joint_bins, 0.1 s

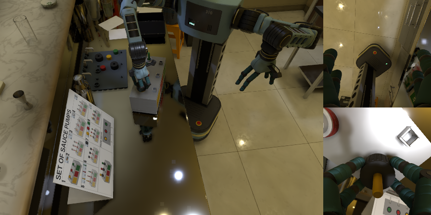R joints 113 19 -124 76 -61 72 161, 549 -113 164, 0 0 -100, 44 90 0, 35, tips 19 -25 130, 19 26 131, -19 25 130, -19 -25 130. L joints 126 72 -101 99 -75 112 -15, 422 380 337, 0 0 -100, 73 -69 0, 112, tips 19 66 131, 19 -66 131, -19 -66 131, -19 66 131. Torso joints 690. Base. Camera 1162 379 1000, -52 -31 -80, -51 86 0

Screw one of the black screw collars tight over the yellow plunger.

125 129 132 127 124 131 93 93 128 128 128 128 128 128 128 128 128 128 128 128 128 128 128 128 128 128 128 255 128 128 128 128 128 128 128 128 128 128 128 128 128 128 128 128
